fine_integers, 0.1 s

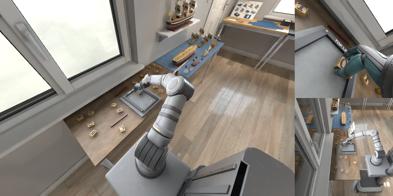R 462 -319 35, 1 1 -100, 100 0 1, 39, tips 12 13 104, 18 65 105, 3 65 105. Base. Head -48 50. Camera -9 100 699, 43 -48 -76, -75 -67 0
46152,-31915,3483,-22262,-22162,-143,3936,1232,1303,10450,1773,6483,10538,317,6517,10527,0,0,0,-8432,8646

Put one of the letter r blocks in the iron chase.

46160,-31912,3488,-22263,-22161,-145,4260,1238,1134,10448,1774,6671,10536,319,6642,10523,3,-3,-1,-8419,8643
